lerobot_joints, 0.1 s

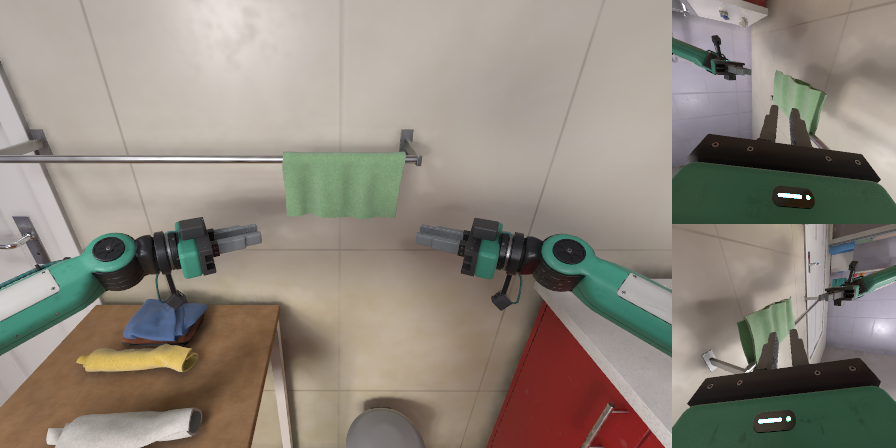R joints 63 58 -59 106 137 -23 119, 656 -160 1166, 46 89 -3, -89 46 -6, 18. L joints 66 57 -63 106 141 -22 116, 655 149 1168, 45 -90 -2, 89 44 6, 18. Torso joints 644. Base. Head 0 28. Camera 146 0 1463, 88 0 -47, 0 -100 0
{"right_j1.pos": 62.8, "right_j2.pos": 57.8, "right_j3.pos": -59.0, "right_j4.pos": 106.0, "right_j5.pos": 137.0, "right_j6.pos": -23.0, "right_j7.pos": 119.4, "right_grip.pos": 16, "left_j1.pos": 65.7, "left_j2.pos": 57.5, "left_j3.pos": -62.7, "left_j4.pos": 105.9, "left_j5.pos": 141.0, "left_j6.pos": -21.8, "left_j7.pos": 116.3, "left_grip.pos": 16, "t1.pos": 643.7, "forward.pos": 0.0, "left.pos": 0.0, "turn_left.pos": 0.0, "pan.pos": 0.0, "tilt.pos": 28.1}

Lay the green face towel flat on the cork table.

{"right_j1.pos": 62.0, "right_j2.pos": 53.1, "right_j3.pos": -56.0, "right_j4.pos": 97.9, "right_j5.pos": 139.7, "right_j6.pos": -29.7, "right_j7.pos": 115.6, "right_grip.pos": 16, "left_j1.pos": 64.0, "left_j2.pos": 52.6, "left_j3.pos": -58.7, "left_j4.pos": 98.6, "left_j5.pos": 141.2, "left_j6.pos": -27.5, "left_j7.pos": 114.7, "left_grip.pos": 16, "t1.pos": 643.5, "forward.pos": 0.0, "left.pos": -0.1, "turn_left.pos": 0.0, "pan.pos": -0.1, "tilt.pos": 28.0}
